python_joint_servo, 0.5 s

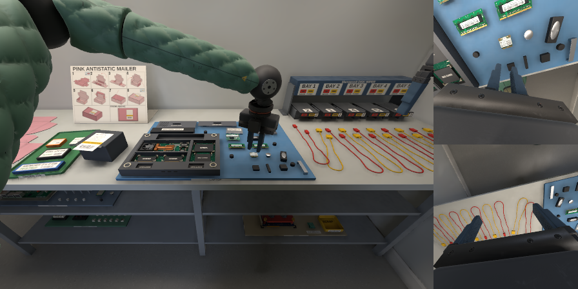R joints 6 110 16 119 -62 98 -147, 524 -511 1103, 0 0 -100, 0 100 0, 110. L joints 121 15 -109 110 -64 72 55, 609 -131 936, 0 0 -100, -52 -86 0, 21. Torso joints 478. Head 0 33. Camera 148 -5 1256, 83 0 -56, 0 -100 0
right.servo_j([0.105, 1.928, 0.277, 2.075, -1.074, 1.712, -2.571])
right.gripper.move(0.110)
left.servo_j([2.113, 0.261, -1.903, 1.920, -1.126, 1.248, 0.956])
left.gripper.move(0.021)
torso.move(0.478)
head.move(0.001, 0.584)

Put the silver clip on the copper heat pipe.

right.servo_j([0.103, 1.930, 0.278, 2.077, -1.072, 1.710, -2.569])
left.servo_j([2.152, -0.016, -1.904, 1.754, -1.021, 1.179, 1.484])
